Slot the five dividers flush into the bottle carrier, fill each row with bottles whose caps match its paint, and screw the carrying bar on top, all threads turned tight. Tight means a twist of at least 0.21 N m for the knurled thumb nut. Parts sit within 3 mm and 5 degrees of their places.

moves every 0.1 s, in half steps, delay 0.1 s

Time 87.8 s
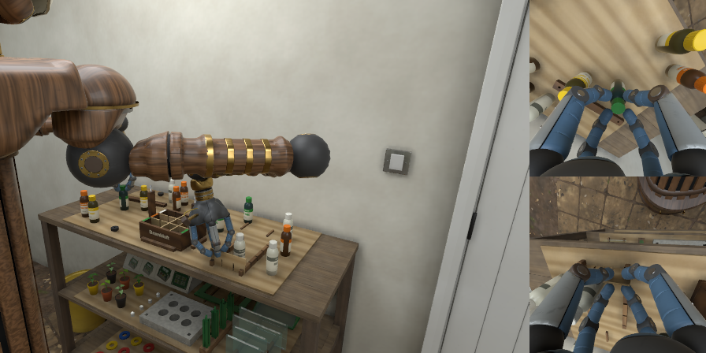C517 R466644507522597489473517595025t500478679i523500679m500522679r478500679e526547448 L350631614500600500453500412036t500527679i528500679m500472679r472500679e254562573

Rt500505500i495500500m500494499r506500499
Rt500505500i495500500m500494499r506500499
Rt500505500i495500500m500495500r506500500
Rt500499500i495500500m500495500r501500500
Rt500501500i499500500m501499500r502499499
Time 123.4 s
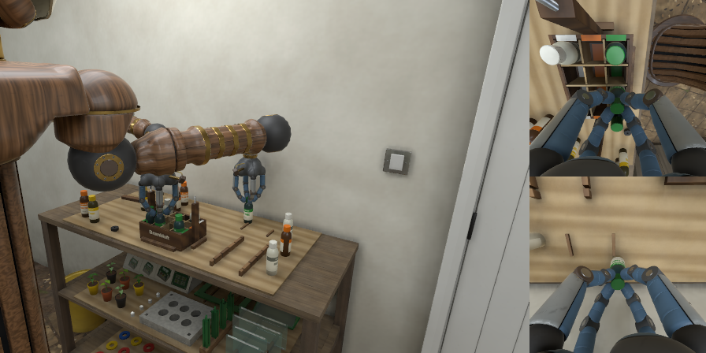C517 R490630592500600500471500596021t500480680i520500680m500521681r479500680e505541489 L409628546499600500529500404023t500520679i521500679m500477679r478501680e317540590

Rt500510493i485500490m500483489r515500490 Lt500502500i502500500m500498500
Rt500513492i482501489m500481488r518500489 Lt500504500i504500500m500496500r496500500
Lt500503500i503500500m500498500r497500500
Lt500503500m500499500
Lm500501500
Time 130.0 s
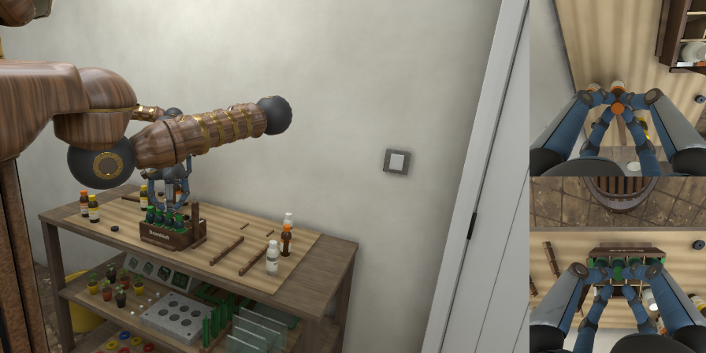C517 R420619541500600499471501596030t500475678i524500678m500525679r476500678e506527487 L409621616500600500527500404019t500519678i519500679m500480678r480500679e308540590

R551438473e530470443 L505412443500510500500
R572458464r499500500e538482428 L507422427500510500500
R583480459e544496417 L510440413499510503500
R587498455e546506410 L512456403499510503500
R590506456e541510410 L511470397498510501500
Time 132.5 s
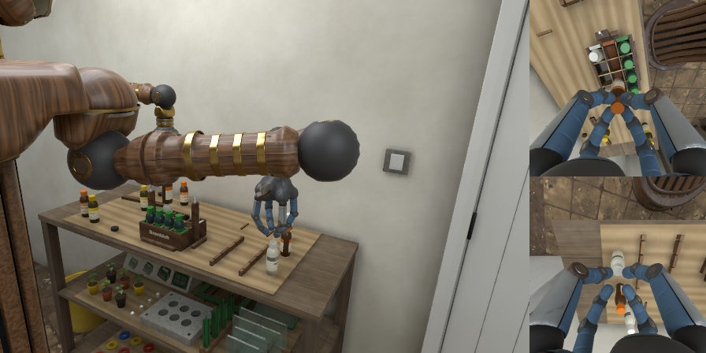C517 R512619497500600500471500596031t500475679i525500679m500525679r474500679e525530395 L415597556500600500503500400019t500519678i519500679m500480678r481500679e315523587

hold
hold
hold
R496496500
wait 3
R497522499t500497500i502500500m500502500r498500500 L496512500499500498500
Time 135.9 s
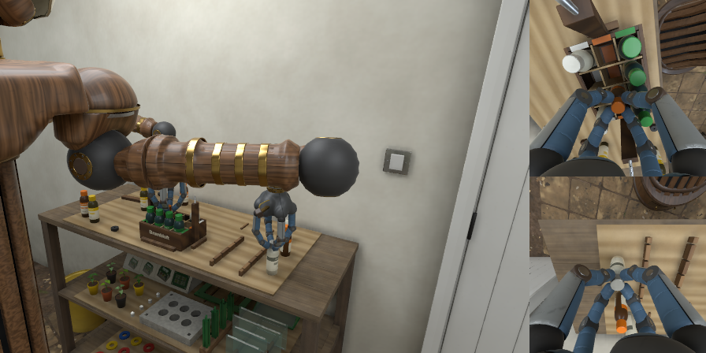C517 R512631497500600500471500596020t500480678i519500678m499519678r480499678e526538396 L414628557501600500503500400027t500523678i523500679m500477678r477500679e316542590

Ri482500490 Li502500500r498500500
R497494499 L497496499t500501500
R497480499 L497480499m500499500
R496464500 L497458499
R492442501e498468505 L496442506500494500500t500501500
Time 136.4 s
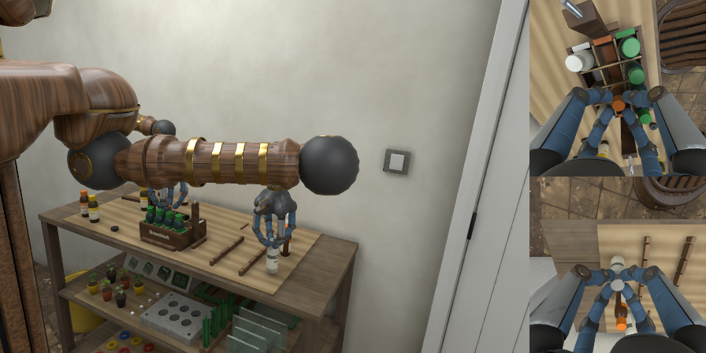C517 R512628497500600500471500596020t500480678i519500678m499519678r480499678e526537396 L414625557501600500503500400031t500525678i525500679m500475678r474500679e316541590

R487424506e497456508 L496436517500488500500
R473416518e499454522 L496444541500484500500t500500501
R459416531e501454537 L496460565500482500500
R442428543e503458556 L497480587500484500500
R430442550e504466568 L497494597500484500500
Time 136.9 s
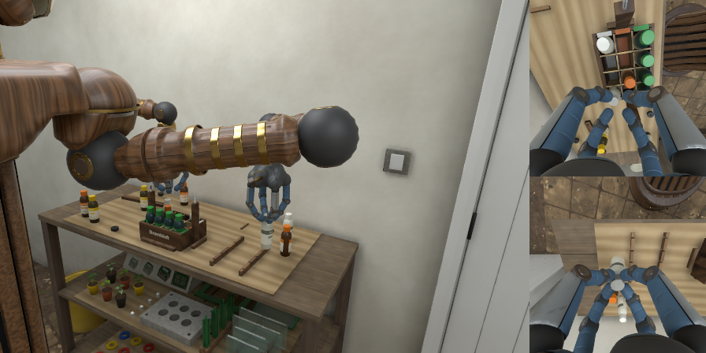C517 R505608502501600500471500596020t500480678i519500678m499519678r480499678e525525399 L414611568501600500516500401032t500526679i526500679m500474678r474500679e312532589

R426454555e504476579 L497500602500484500500
R424462555e503480582 L497500602500484500500
R422464556501500502500e498480586 L497500602503484501500
R420464557e494480590 L497500602504484500500
R419464555e490480592 L496500600502484499500
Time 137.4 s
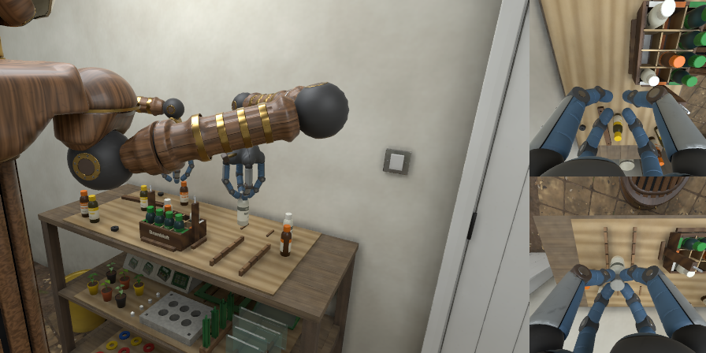C517 R484596518500600500471500596020t500480678i519500678m499519678r480499678e525516420 L414612597500600499531499405032t500526679i526500679m500474678r474500679e309534589

R419462555e486480592 L495500603502484499500
R420464557e481480591 L495500603504484500500
R422464556e477482591 L498502599504484500500
R422464556e475492592 L498508586503486501500
R422464556e477520597 L498514569503486501500
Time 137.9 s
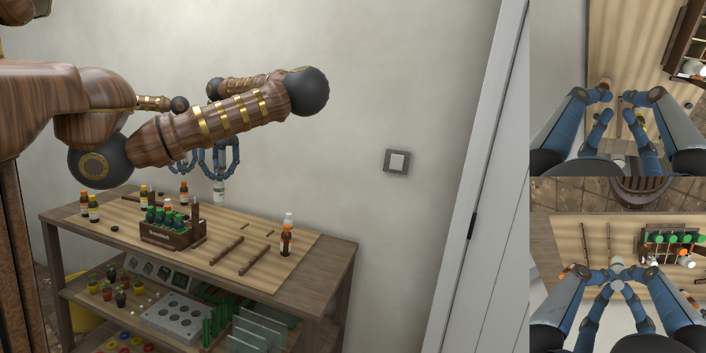C517 R465587532500600500471501596020t500480678i519500678m499519678r480499678e520509445 L414612623500600499545499410032t500526679i526500679m500474678r474500679e314536589

R422466556e473520597 L499526542504488498500
R421466554e461500591 L498532521504492498500
R419466555e454488588 L498522505
R419468555e448486586
R419478555e447492582
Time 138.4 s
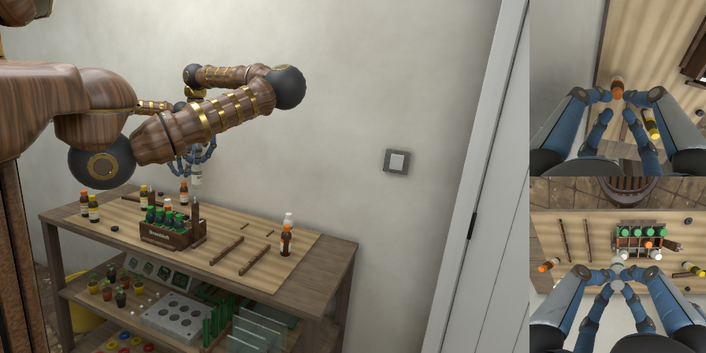C517 R441577551500600499471501596020t500480678i519500678m499519678r480499678e511508470 L413618634500600500553499415032t500526679i526500679m500474678r474500679e319540589

R422494556e446502581
R430518550e452514574
R443542540e462528563
R461566526e477540547
R476578515e490546533
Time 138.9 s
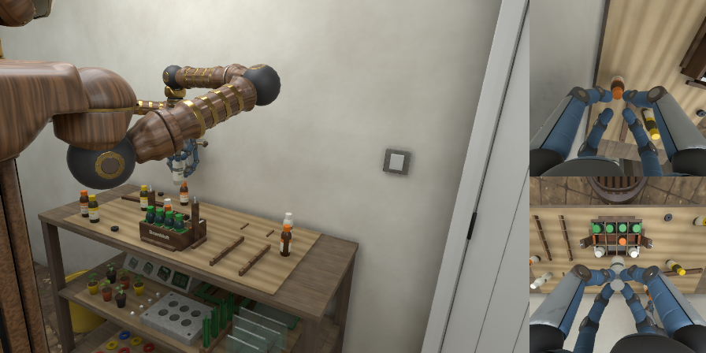C517 R422582565500600499471501596020t500480678i519500678m499519678r480499678e497509491 L413619635500600500552500415032t500526679i526500679m500474678r474500679e318540590

R489568505i483499490r518502490e498542521
R497550499e502532510
R500526496
R500506496 L499498498500498500500
hold
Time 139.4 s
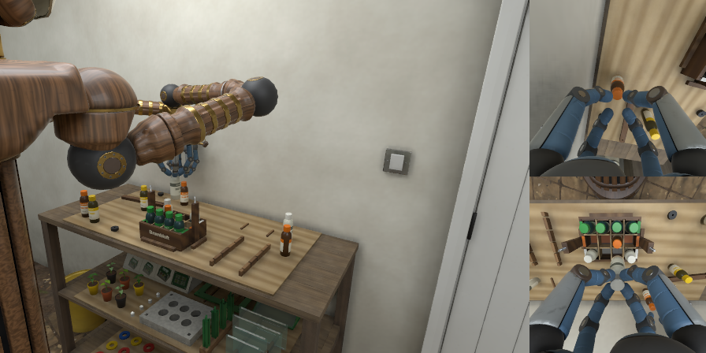C517 R419596567500600500471500596020t500480678i519499678m500519678r480500678e495517496 L413618634500600500553500415032t500526679i526500679m500474678r474500679e318540590

hold
hold
R501498497
R503498497 L500496496
R505498496 L502496495
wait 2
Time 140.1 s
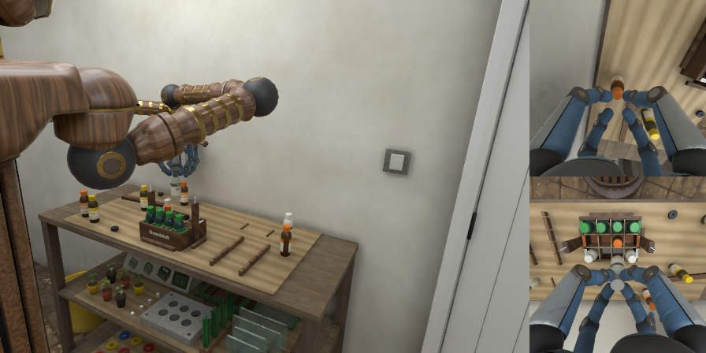C517 R420597566500600500471500596020t500480678i519499678m500519678r480500678e496517495 L413618634500600500553500415032t500526679i526500679m500474678r474500679e318540589

hold
R497512497 L499522498t500502500i502500500m500498500r498500500
R497526497497500499500 L499544498
R497540499 L499546498
R499548498e497528512 L499534498
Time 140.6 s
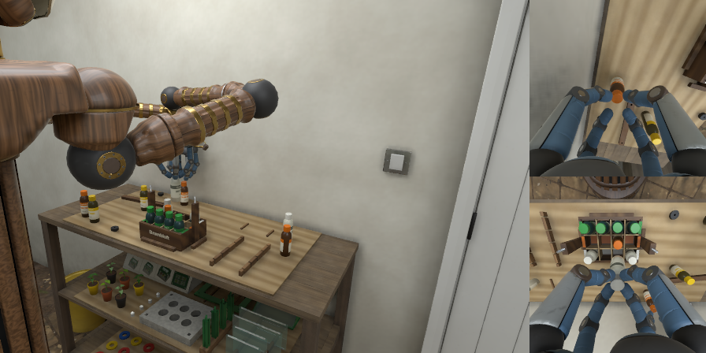C517 R420600566500600499471501596020t500480678i519499678m500519678r480500678e495519496 L413624634500600500553500415034t500527679i527500678m500473678r473500679e319542590

R501550497e500528509 L500526496
R500548496e500530509 L500518496
R500540496e501526506 L501510497
R501532497 L499502498
R501532497
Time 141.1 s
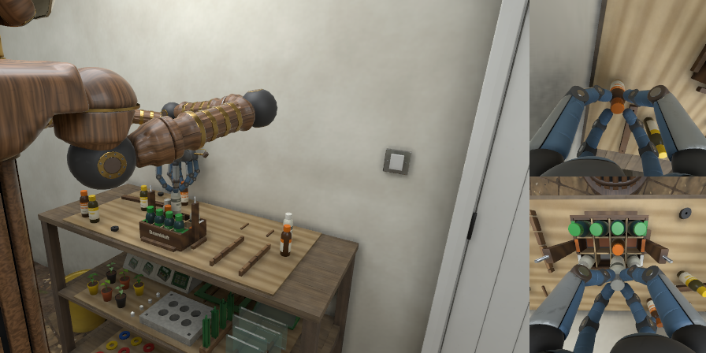C517 R420612566501600498471502596020t500480678i519499678m500519678r480500678e495526498 L413631634500600500553500415035t500527679i527500679m500472679r472500679e319546590

R498538496
R498544496
R499546498e497526508
R501538497
R501524497
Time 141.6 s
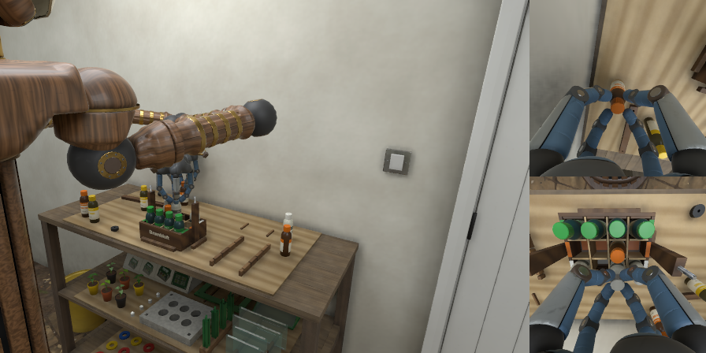C517 R419625566500600498471502596020t500480678i519499678m500519678r480500678e495532500 L413631635500600500553500415035t500527679i527500679m500472679r472500679e319546590

R501512497
R498502496
hold
hold
Rt500509495i487500494m501486492r514501493 Lt500497500i498500500m500502500r502500500
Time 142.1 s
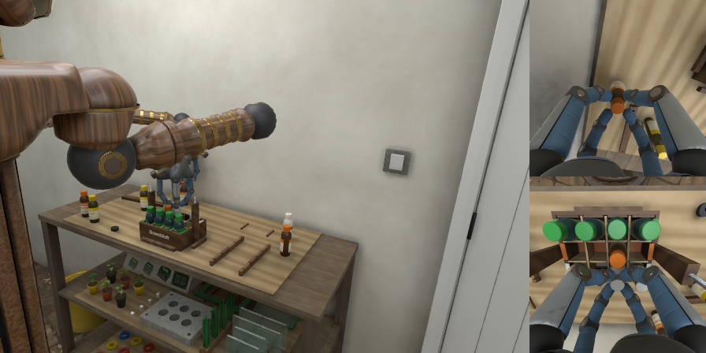C517 R419629566500600499471501596020t500480678i519499678m500519678r480500678e495534500 L413631635500600500553500415035t500527679i527500679m500472679r472500679e319546590

Rt500503499i496500498m500495498r505500498 Lt500491500i492500500m500508500r508500500
Rt500499500i501500500m500501500r499500500 Lt500488500i489500500m500511500r512500500
Rt500499500m500501500r499500500 Lt500494500i490500500m500511500
Rt500498499i501500499m500502499r498500499 Lt500499500i498500500m500500499r500500499
Rt500498499i502500499 Lt500493496i492500495m500509495r509500495
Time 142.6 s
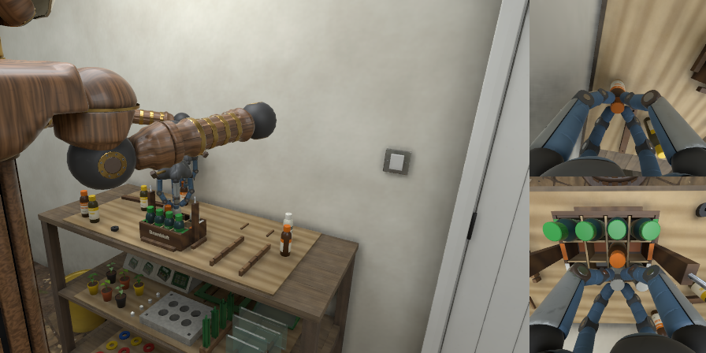C517 R419629566500600499471501596024t500478678i521499678m500521679r478500678e495534500 L413631635500600500553500415022t500520680i520500680m500479681r479500681e319546590

Ri502500500m500502500r498500500 Lt500487492i485500490m500516490r516500490
Rm500501500 Lt500488493
R501496497 L500494496t500489494i486501492
R501478497t500499501i502500501m500502501 L500480496i487501493r515500492
R501458497r499500501 L500462496
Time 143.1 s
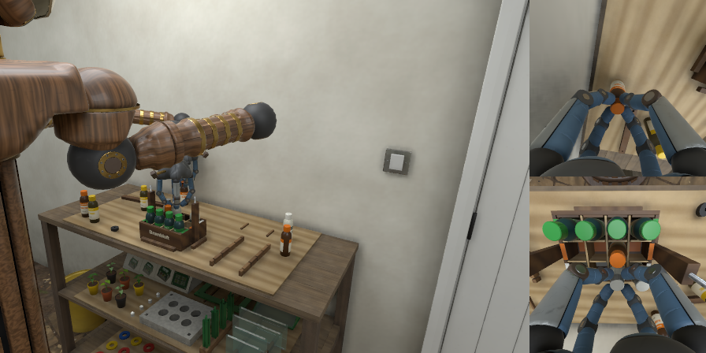C517 R420628566500600499471501596027t500476677i523499678m500523678r476500678e496534500 L413630634500600500553500415020t500518679i519500678m500479679r480500679e319546590

R505440496501502502500t500498501i502500501m500502501e503472492 L500440491
R510430493501504502500r499500501e510462483 L501424482i486501492m500517491r516500491
R528428485501506502500i502500500m500501500 L505418461t500487493i484501491m500519490r518500490
R549434478501506502500r499500500 L507420442t500486493i482501490m500520489r520500489
R570454471502506504500 L512434423t500485492i481501489m500521488r521499488
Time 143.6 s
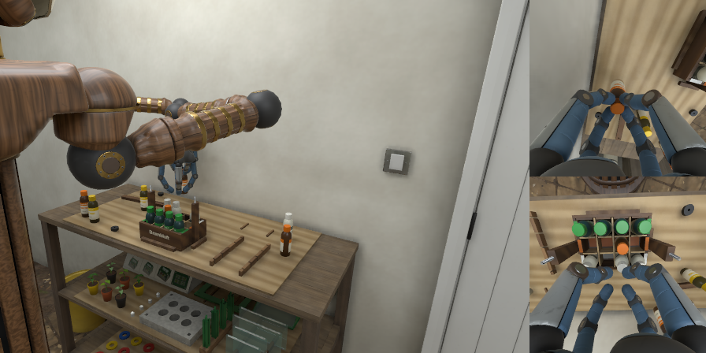C517 R423613565499600500474500596031t500474678i525499679m500525679r475500679e499525495 L414615630501600500553500415019t500518679i519500678m500479679r480500679e317537589

R588478466502506504500e549492433 L514452408
R596498464501508502500e551500427 L514466402
R597508462501506502500e548512426 L512474399
R595512463501506502500e546518425 L512476399
R595512463501506502500e539512426 L512478399
